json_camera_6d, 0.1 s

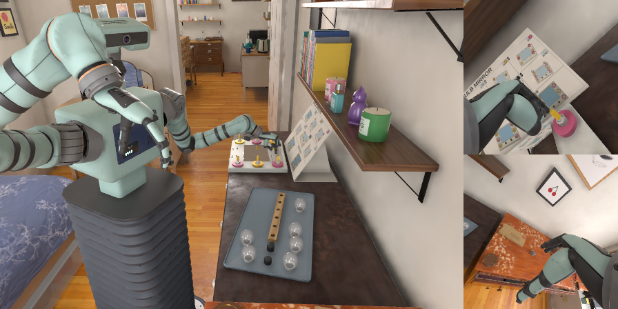R -146 0 514, 2 90 43, 88 19 -44, 81, tips 13 -10 103, 18 89 104, 3 90 105. L 206 -13 1445, 35 88 30, -93 31 19, 0, tips 18 -38 68, 15 -38 104, 5 -36 62. Base. Camera 713, -2 -90 -43
{"right": {"position": [-0.146, 0.000, 0.514], "rotation": [0.481, -0.389, 0.786, 0.877, 0.195, -0.440], "gripper": 0.081, "thumb": [0.013, -0.010, 0.103], "index": [0.018, 0.089, 0.104], "middle": [0.003, 0.090, 0.105]}, "left": {"position": [0.206, -0.013, 1.445], "rotation": [-0.071, 0.350, -0.934, -0.933, 0.307, 0.186], "gripper": 0.000, "thumb": [0.018, -0.038, 0.068], "index": [0.015, -0.038, 0.104], "middle": [0.005, -0.036, 0.062]}, "base": [0.000, 0.000, 0.000]}

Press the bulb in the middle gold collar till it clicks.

{"right": {"position": [-0.149, 0.000, 0.513], "rotation": [0.481, -0.390, 0.785, 0.877, 0.193, -0.441], "gripper": 0.081, "thumb": [0.013, -0.010, 0.103], "index": [0.018, 0.089, 0.104], "middle": [0.003, 0.090, 0.105]}, "left": {"position": [0.171, -0.020, 1.443], "rotation": [-0.073, 0.350, -0.934, -0.933, 0.307, 0.188], "gripper": 0.000, "thumb": [0.019, -0.038, 0.068], "index": [0.015, -0.040, 0.104], "middle": [0.005, -0.036, 0.062]}, "base": [0.000, 0.000, 0.000]}
